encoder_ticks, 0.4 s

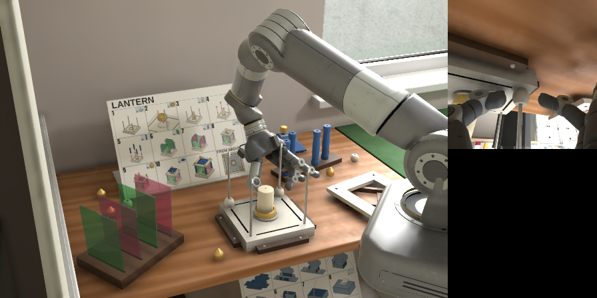R joints 9 63 -34 82 -5 92 37, 464 -271 39, -51 20 -84, -38 -93 0, 47, tips 0 -36 158, 30 119 162, 0 34 160, -30 119 162. Torso joints 775. Base. Camera 22 922 793, 41 -80 -44, -89 -45 -1
2154,2761,1663,2977,1993,3099,2467,47,0,-36,158,30,119,162,0,34,160,-30,119,162,775,0,0,2048

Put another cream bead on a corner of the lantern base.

2158,2739,1658,2938,1947,3171,2447,48,0,-36,158,30,124,158,0,34,160,-30,122,159,775,0,0,2048
